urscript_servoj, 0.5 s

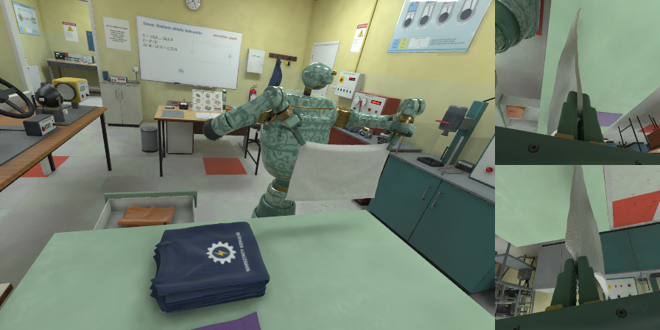R joints 67 59 -32 128 -105 101 129, 381 -168 1204, 17 64 -75, -98 11 -13, 5. L joints 90 78 -58 121 -101 107 106, 384 288 1192, 17 -42 -89, 99 8 15, 3. Torso joints 371. Base. Camera 1132 -633 1459, -86 29 -41, 26 96 13
servoj([1.1754, 1.0223, -0.5534, 2.2355, -1.8373, 1.7704, 2.2547]) # right
rq_move(243) # right
servoj([1.5629, 1.3587, -1.0042, 2.1103, -1.7611, 1.8739, 1.8458]) # left
rq_move(247) # left
set_torso([0.371])
set_base([0.000, 0.000, 0.0000])

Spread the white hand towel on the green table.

servoj([1.2038, 1.0402, -0.5221, 2.2764, -1.8162, 1.7734, 2.2828]) # right
rq_move(239) # right
servoj([1.5271, 1.3801, -0.9028, 2.1505, -1.7577, 1.9014, 1.8549]) # left
rq_move(244) # left
set_torso([0.324])
set_base([0.000, 0.000, 0.0001])
